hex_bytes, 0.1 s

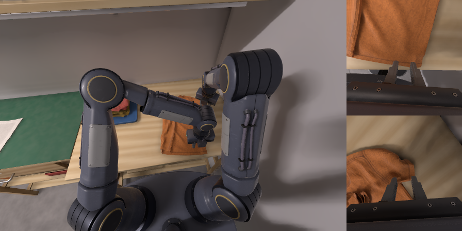R 185 590 489, 7 99 14, 87 0 -49, 31. L 116 590 247, 3 100 -2, 99 -3 10, 25. Base. Head -7 54. Camera 1451, 0 81 58, 100 0 0

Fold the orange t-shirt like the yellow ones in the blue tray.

80D8028397F17E77ECB8280685D84781F7F47FCC4A800800800800800
